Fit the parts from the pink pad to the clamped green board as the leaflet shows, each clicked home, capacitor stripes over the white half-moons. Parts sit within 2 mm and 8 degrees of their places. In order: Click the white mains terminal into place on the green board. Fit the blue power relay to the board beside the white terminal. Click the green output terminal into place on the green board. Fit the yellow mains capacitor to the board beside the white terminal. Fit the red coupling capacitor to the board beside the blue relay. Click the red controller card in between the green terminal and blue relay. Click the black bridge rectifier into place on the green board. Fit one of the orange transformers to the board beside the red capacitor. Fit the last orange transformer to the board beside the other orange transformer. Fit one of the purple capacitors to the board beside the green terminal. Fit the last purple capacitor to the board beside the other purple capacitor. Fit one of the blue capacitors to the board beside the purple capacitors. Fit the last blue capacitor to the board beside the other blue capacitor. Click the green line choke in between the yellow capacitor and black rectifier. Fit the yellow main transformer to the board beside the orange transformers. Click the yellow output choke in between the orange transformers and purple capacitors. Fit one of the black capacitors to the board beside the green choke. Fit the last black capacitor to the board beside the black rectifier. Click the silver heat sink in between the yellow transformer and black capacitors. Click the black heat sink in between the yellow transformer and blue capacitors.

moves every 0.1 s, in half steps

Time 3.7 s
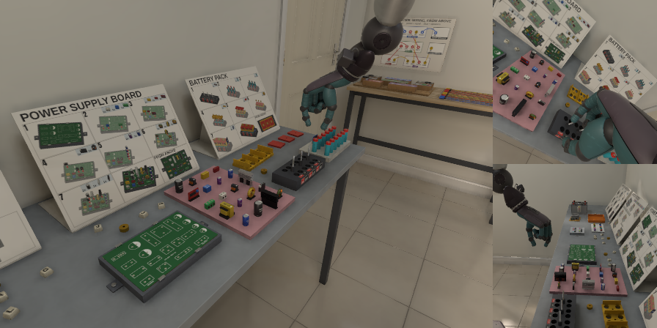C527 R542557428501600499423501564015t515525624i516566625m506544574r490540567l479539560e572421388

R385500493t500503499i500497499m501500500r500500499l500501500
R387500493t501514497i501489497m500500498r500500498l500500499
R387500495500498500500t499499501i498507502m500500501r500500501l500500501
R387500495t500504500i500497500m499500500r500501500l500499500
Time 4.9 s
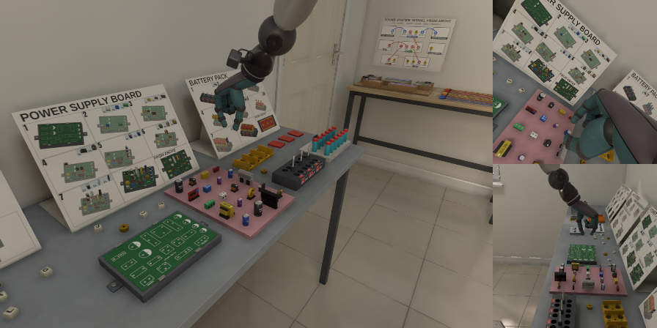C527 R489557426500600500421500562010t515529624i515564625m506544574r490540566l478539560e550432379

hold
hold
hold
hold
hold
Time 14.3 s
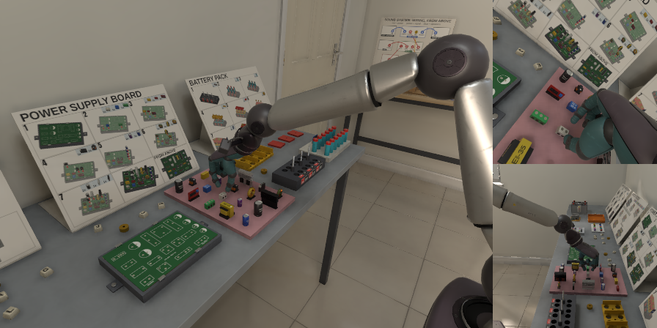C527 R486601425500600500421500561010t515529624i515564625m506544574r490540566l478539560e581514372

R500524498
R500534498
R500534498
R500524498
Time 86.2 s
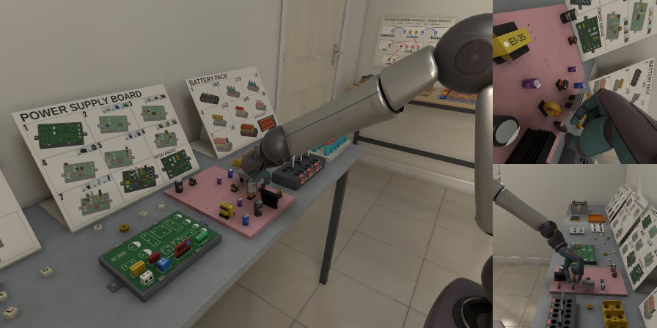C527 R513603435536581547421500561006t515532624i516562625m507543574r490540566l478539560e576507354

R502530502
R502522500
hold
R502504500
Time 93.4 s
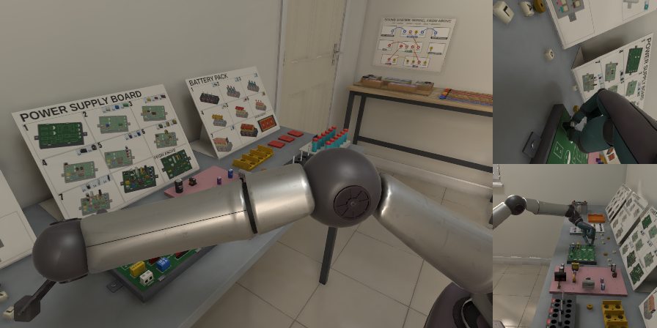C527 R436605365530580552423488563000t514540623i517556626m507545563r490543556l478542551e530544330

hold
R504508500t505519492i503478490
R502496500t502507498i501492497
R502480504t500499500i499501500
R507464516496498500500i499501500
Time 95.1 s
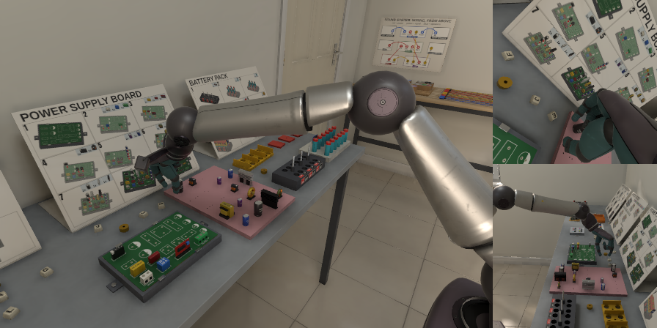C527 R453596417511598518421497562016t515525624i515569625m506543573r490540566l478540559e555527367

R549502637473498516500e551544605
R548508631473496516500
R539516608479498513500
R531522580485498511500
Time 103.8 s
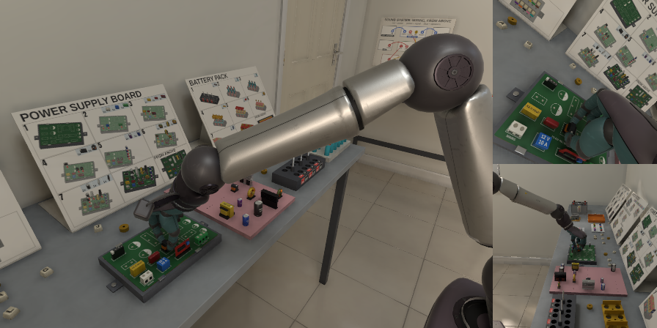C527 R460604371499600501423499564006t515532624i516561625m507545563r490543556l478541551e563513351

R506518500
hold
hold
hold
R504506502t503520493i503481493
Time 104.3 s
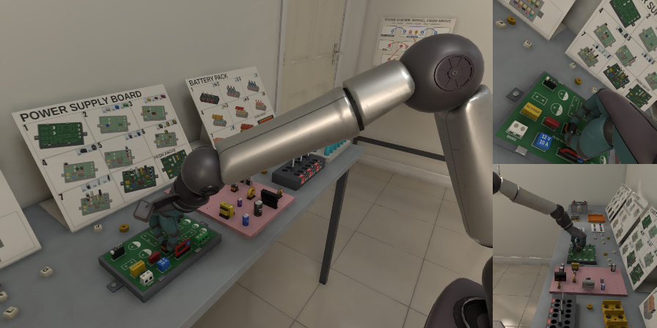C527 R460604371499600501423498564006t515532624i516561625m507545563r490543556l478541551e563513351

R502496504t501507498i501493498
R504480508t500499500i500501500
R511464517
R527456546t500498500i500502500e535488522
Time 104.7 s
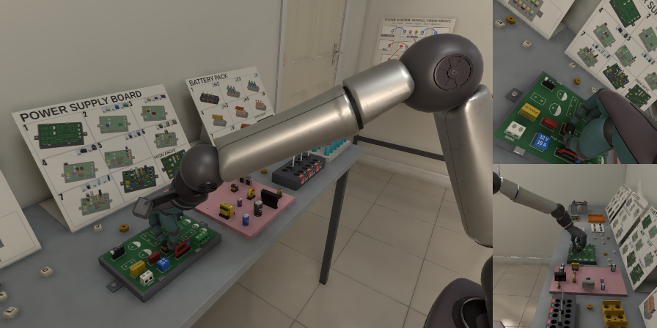C527 R460603372500600501423500564010t515529624i515562625m507545563r490543556l478541551e564513351

R545454577t500497500i500504500
R559468605498498500500t500495500i500505500m500498503r500498504l500499502
R566480618i500504500m500499503r500499504l500498505
R568488624500496500500i500503500m500498508r500498507l500499504
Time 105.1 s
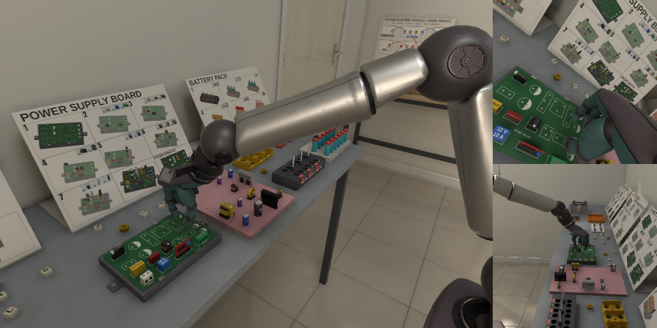C527 R467597386500600500423500564015t515525624i516567625m507544565r490541559l478540554e572510357

R570494626m499499507
R570496626m499500506r500501503l500500502
R572496626500498500500m500500502r500500502
R572500626m500501502r500500502e548514561
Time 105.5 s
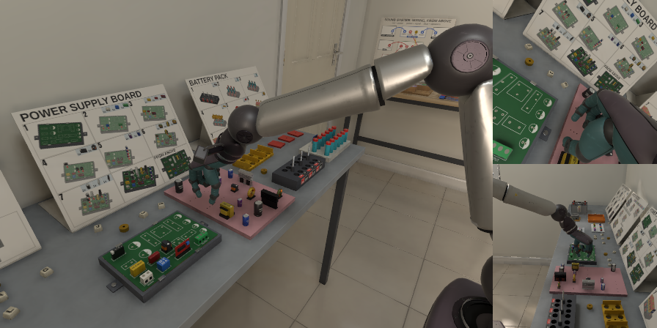C527 R478596406500600500422500563016t515525624i516569625m506543573r490541564l478540557e579510364

R570502626500496500500l501500502
R570506626r500500501
R566508620
R554516597500498500500l500499501
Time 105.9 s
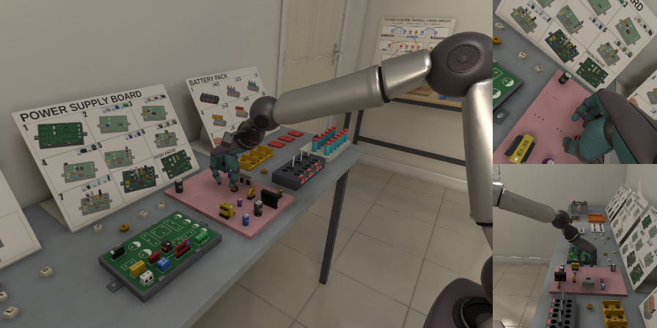C527 R489597426500600500421500561016t515525624i516569625m506544574r490541566l479540559e587514374

R540522570
R525518541
hold
hold
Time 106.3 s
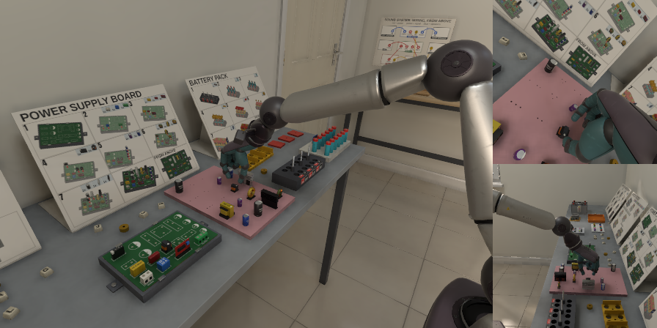C527 R493600435500600500421500561016t515525624i516569625m506544574r490541566l478539559e589516379

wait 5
R502500498
hold
hold
hold
R500510498
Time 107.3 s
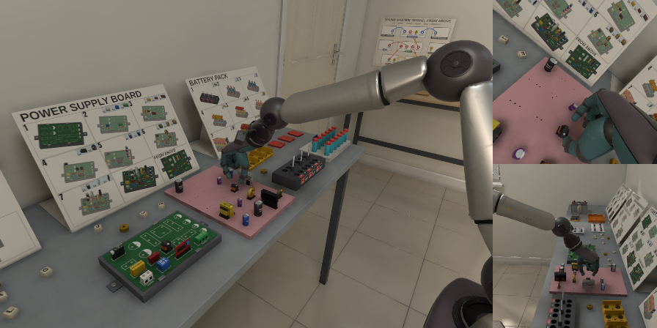C527 R494600435500600500421500561016t515525624i516569625m506544574r490541566l478539559e589516379

R500522498
R500532498
R502532500
R502524498
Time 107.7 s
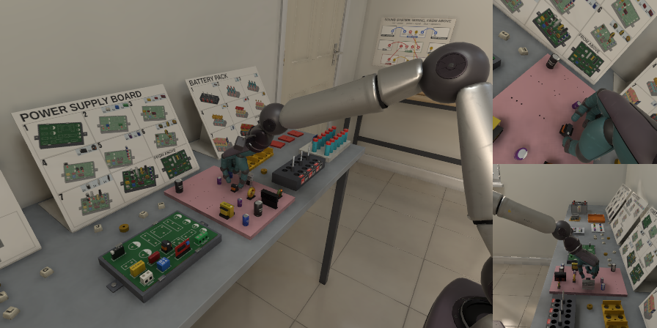C527 R493605435500600500421500561016t515525624i516569625m506544574r490541566l478539559e588517380

hold
hold
Rt500504500i499497500
hold
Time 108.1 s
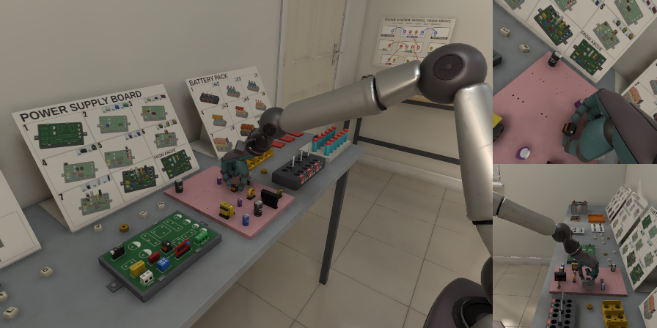C527 R494606435500600500421500561015t515526624i515568625m506544574r490541566l478539559e587518380

Ri500497500
Rt500503500i500496500
Rt500503500
Ri500496500
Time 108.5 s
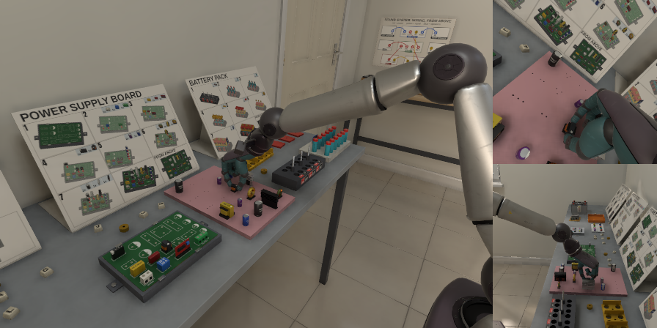C527 R494606435500600500421500561009t515530624i515564625m506544574r490541566l478539559e587518380

Rt500503500i501496500
Rt500501500i500499500
Rt500505498i500495498m500500499r500500499l501501499
Rt500510497i501490497m500500497r500500497l501500497
R500496500t501512497i502489497l501500497
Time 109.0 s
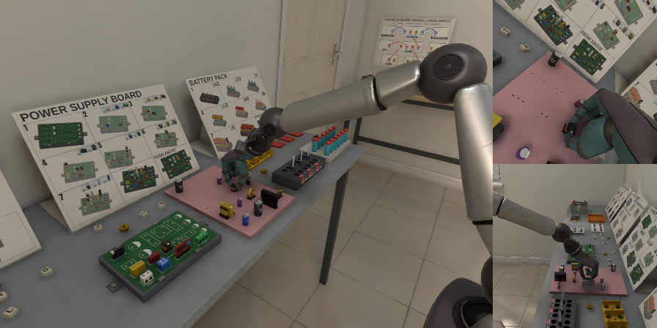C527 R494606435500600500421500561007t515531624i515562625m506544573r490541565l479539558e587518380

R500480498i502489497m500500497r500500497
R498464492m500500497r500500497l501500498
R484454465i501488496m500500497l500500498
R468454434500502502500m500500497r500500497l500500498
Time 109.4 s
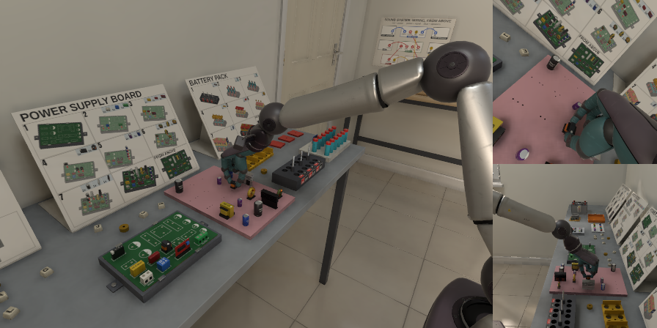C527 R493602433500600500421500561006t515532624i515562625m506544569r490540561l479539555e588516378

R454464405m500500497l500500498
R447472391m500500497r500501497l500501498e470472444
R443482383500502500500e466476444
R442490381m500500497l500501499e462482444
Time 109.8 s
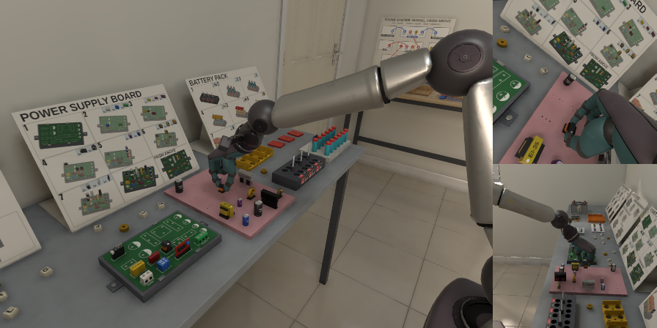C527 R485597418500600500421500562006t515532624i515562625m506544565r490541558l479540553e584512370

R442494377502502502500r499501498l500501499e458486443
R440498378
R440500378500502502500
R442502379500504502500i502489497m500501499r500501499l500501499
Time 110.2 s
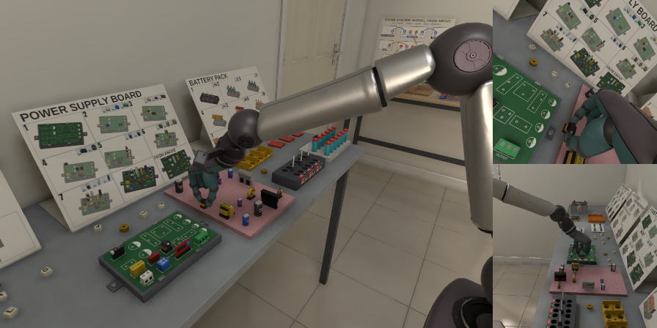C527 R475597399499600501422499562006t515532624i515562625m507544563r490542556l478541552e577510361

R443506383
R447510389
R458520412
R472526440
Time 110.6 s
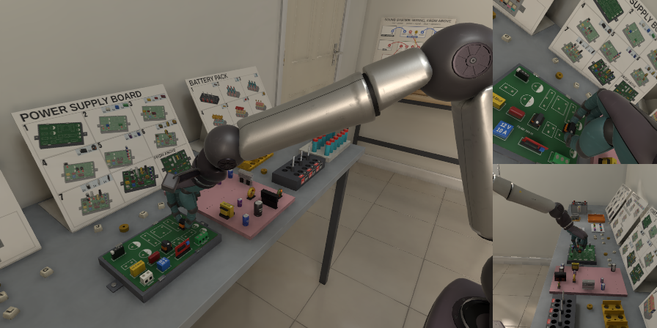C527 R466599381498600501423498564007t515532624i516562625m507545562r490543556l478542551e570510353

R486522467
hold
hold
hold
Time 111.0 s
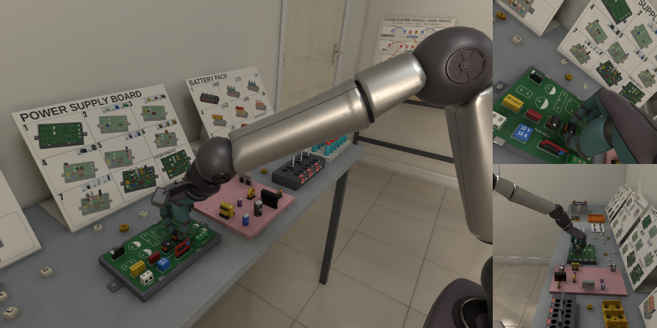C527 R464602377498600501423498564007t515532624i516562625m507545562r490543556l478542551e567511352

hold
R502498500
hold
Rt502512496
R502500498500498500500
R502502498500498498500
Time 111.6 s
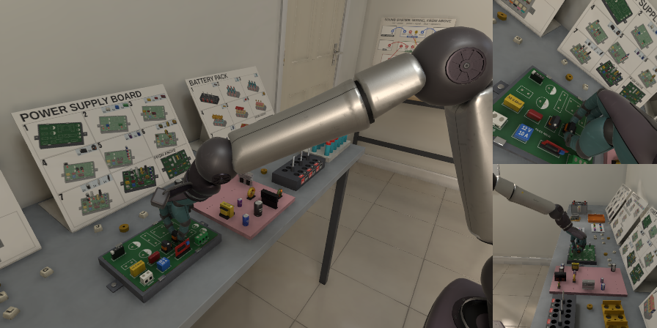C527 R464602377499600501423498563006t516532624i516562625m507545562r490543556l478542551e567511352

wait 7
R504498500
hold
hold
hold
R504498502502496502500
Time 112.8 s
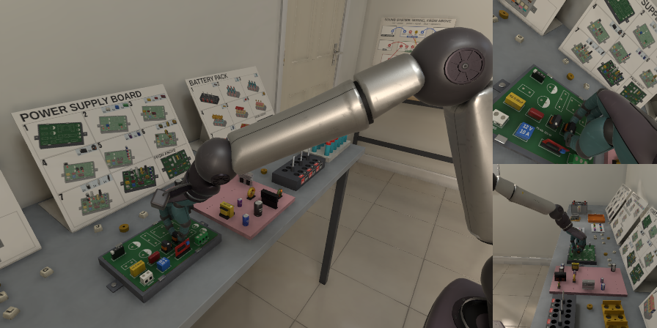C527 R464602377499600501422499563006t516532624i516562625m507545562r490543556l478542551e567511352

R504500502504494504500
hold
R504502502502496502500t501510497
hold
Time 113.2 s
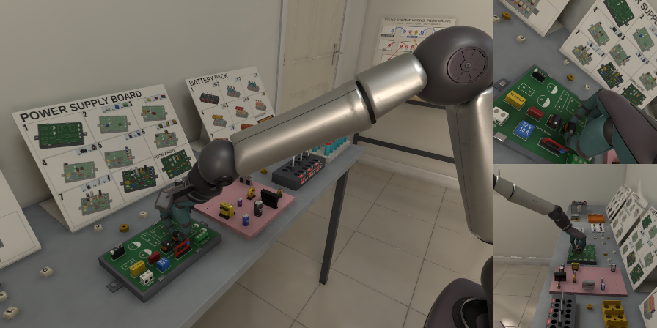C527 R464603377498600503421497561006t516532624i516562625m507545562r490543556l478542551e568511352

R502504502
hold
hold
hold
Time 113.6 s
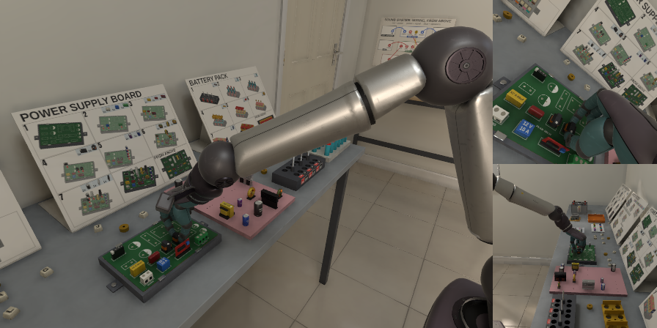C527 R464603377498600503420497560006t516532624i516562625m507545562r490543556l478542551e567511352

hold
R504502500t502518494i503481493m500500501r500500501l500500501
R504504500t503525491i504474489
R504508500500504500500t503525490r500501500
R504512500500508500500t503526490i503473488l501500500
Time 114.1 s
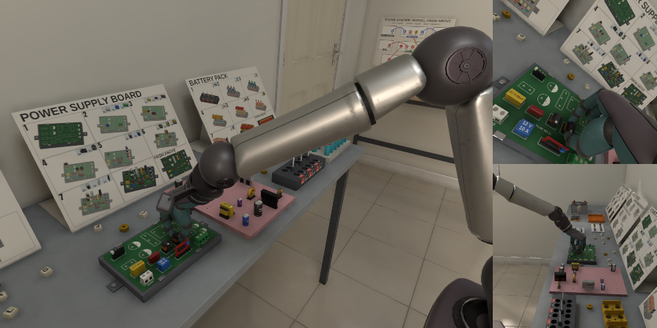C527 R465604377498600503421496561005t517533624i520561626m507545563r490543556l478542552e567511352

R504516498
R504518498
hold
hold
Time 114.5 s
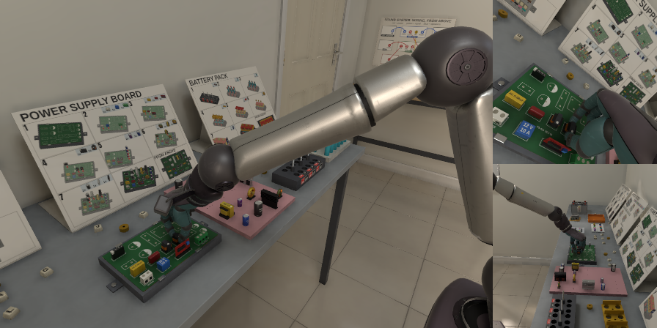C527 R464604377497600503422496563005t515533624i517561625m507545563r490543556l478542551e567511351

hold
R506518502t505526490m500500499
R506518500
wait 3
R504508502t503513496i501486495
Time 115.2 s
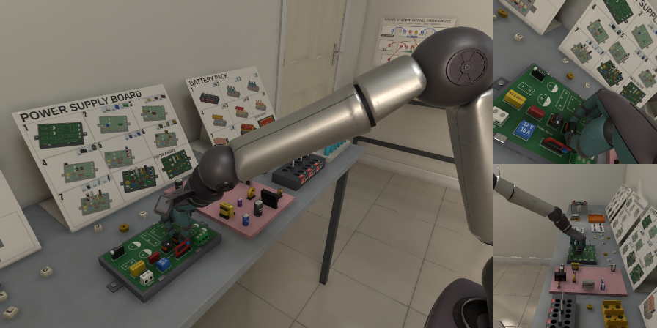C527 R465604377497600503422496563005t515533624i517562625m507545562r490543556l478542551e566511351

R502496502t500499500i500499500
R506478506t500498500i500502500e513496511
R513460515t500499500i500501500
R537450540498500500500t500499500i500501500
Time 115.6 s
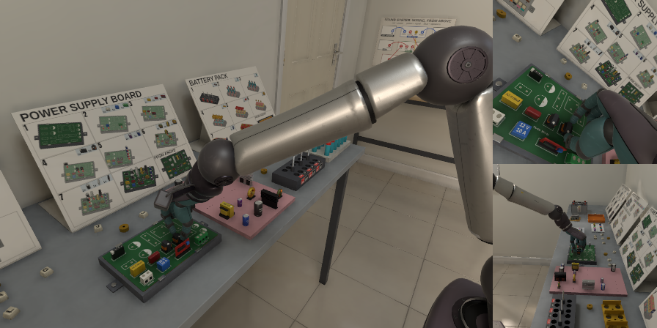C527 R465601378498600503422497563009t515531624i517564626m507545562r490543556l478542551e568511352

R562452568498498500500
R582468591t500499500m500499504r500498503l500498502
R591480605498498498500t500498500i499501500m500498507r500499503l500499503
R595490610498498498500m500499508r500498506l501497504
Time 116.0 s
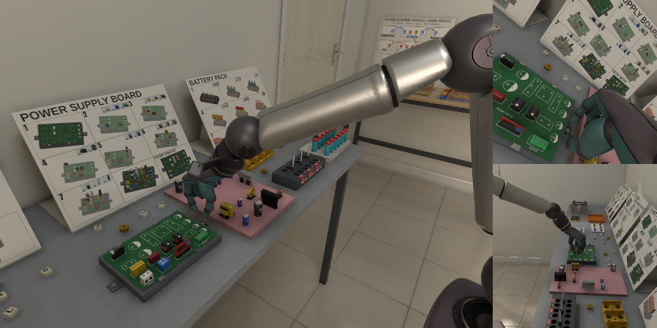C527 R477596392499600502422498562010t515529624i516565626m507543568r490542559l478540554e578507355

R597496610498498498500i499501500m500500506r500499504l501499505
R599502610498496498500i499500500m500500505r500500504
R595508606m500500502r500500502l500500503e561504548
R578518587m500500502r500500502e547508545
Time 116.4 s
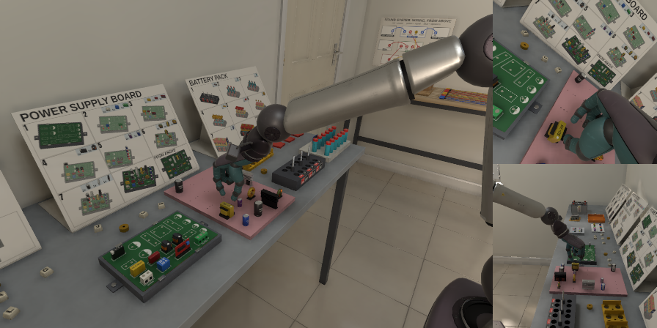C527 R492597409500600501421499561011t515529624i515565626m507543573r490541564l479539559e588506361

R556524563498498500500e530510538
R532520536r500500502
R517512517r500499501
Rr500499501
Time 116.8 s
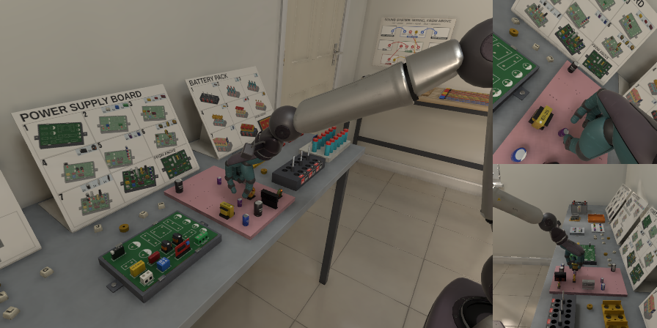C527 R497600416500600500420500560011t515529624i515565626m507543574r490540566l479539559e592507366

hold
hold
R502512500500502500500
R502522498
R502532498
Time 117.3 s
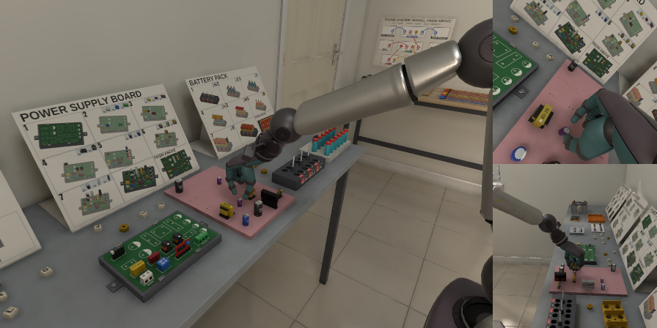C527 R498602416500600500421500561011t515529624i515565626m507543574r490540566l479539559e591508366

R502532498
R502522500
hold
R502504500
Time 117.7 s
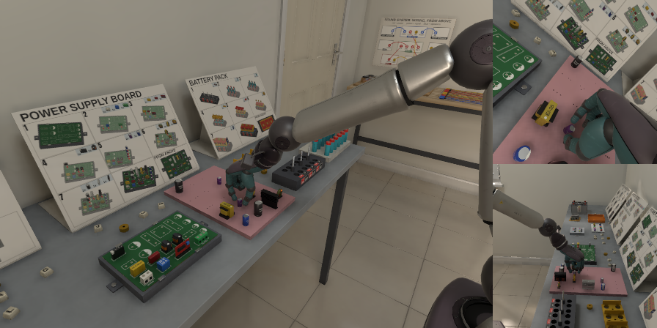C527 R498606415500600500421500561011t515529624i515565626m507543574r490540566l479539559e589508367

Rt500503501i501494500
hold
Rt500504500i501494500
Rt500505500i500494500
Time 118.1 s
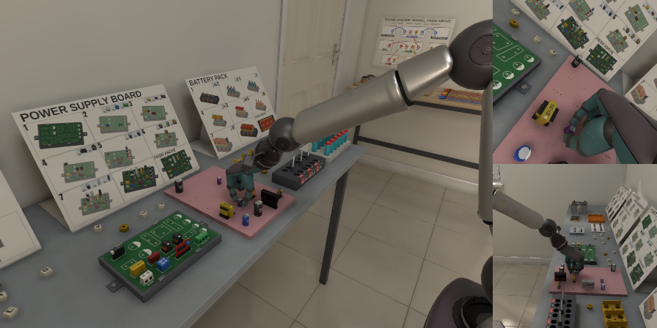C527 R498606416500600500421500561005t515531625i516559626m507543574r490540566l479539559e589509367

Rt500505500i500494500
Rt500501499i500497499
Rt500506498i501493497m500500499r500500499
Rt501511496i502489495m500500497r500500497l501500498
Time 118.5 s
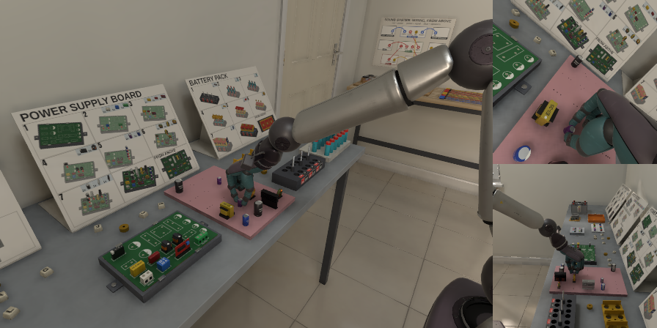C527 R498606416500600500421500561003t515532624i516557626m507543574r490540566l479539559e589509367

R502496500t501514496i502487495
R502482500m500500497r500500497l501500497
R500464496m500500497r500500497
R491444483m500500497r500500497l501500497
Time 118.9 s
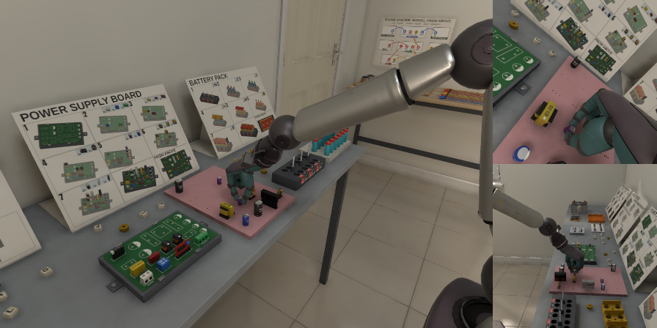C527 R498604416500600500421500561001t515534624i516556625m507543570r490540562l479539556e590508366

R476434463m500500497r500500497
R458442439m500500497r500500497l500500498
R443460417502502502500
R432480404m500500497r499501498l500501498
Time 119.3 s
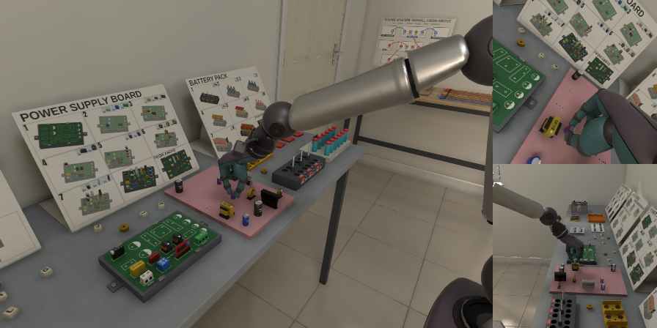C527 R492595408499600500421500561001t515534624i516556625m507544566r491540559l479539553e589506361

R429494398
R432508402502502502500e452504473
R436522410m500501498r500501499l500501499
R454536433500502502500
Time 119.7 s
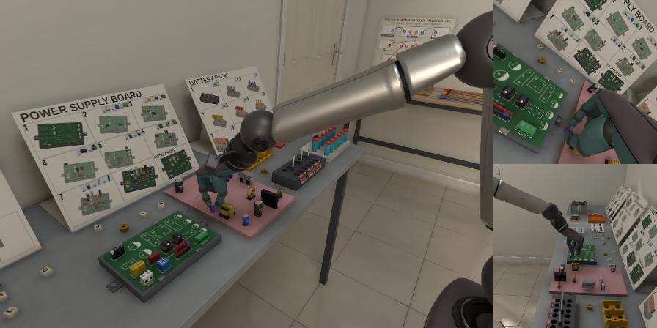C527 R481596392499600501422498562001t515534624i516556625m507544564r490541557l479540552e582506355

R471540458
R489532479r500502499l500501499
hold
hold
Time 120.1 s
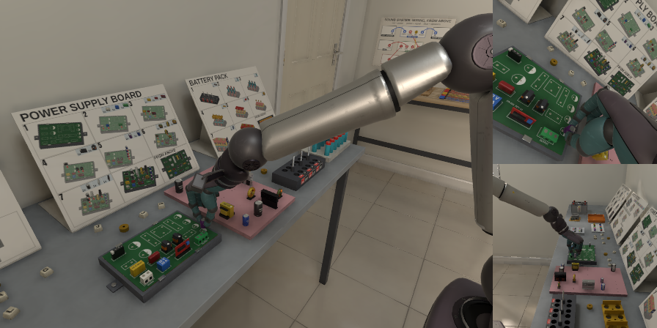C527 R477601387498600501422498563002t515534624i516556625m507545563r490543556l478542551e577507354

hold
hold
R500500500498500498500
R500502500496498494500
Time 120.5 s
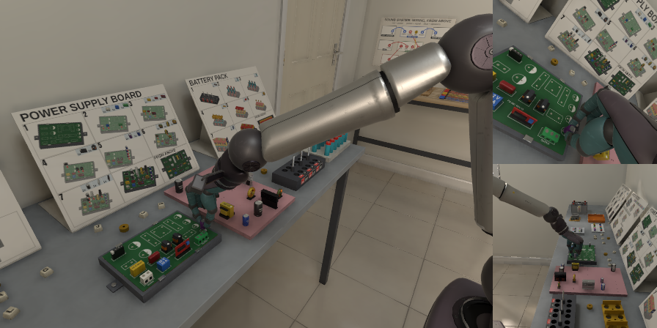C527 R477602387499600501422499563002t515534624i516556625m507545563r490543556l478542551e577507354

hold
R502502502496500496500
R502500500
hold
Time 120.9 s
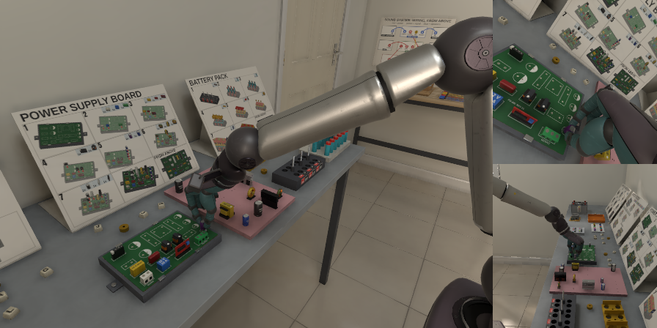C527 R477602387501600499422502562002t515534624i516556625m507545563r490543556l478542551e576508356

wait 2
R502498502
R502500502
R502502504
hold
R502504502
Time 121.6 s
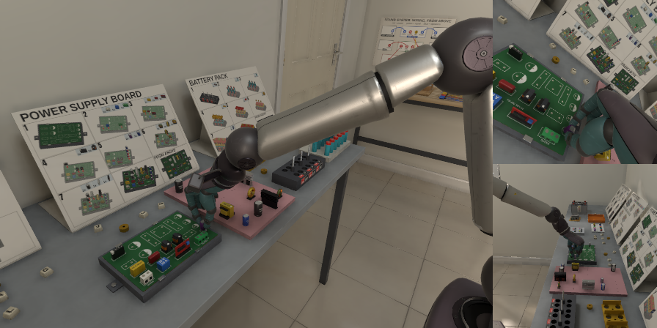C527 R477603387501600498422502562002t515534624i516556625m507545563r490543556l478542551e576508356

R502504500
hold
hold
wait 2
Rt500507498i501494498
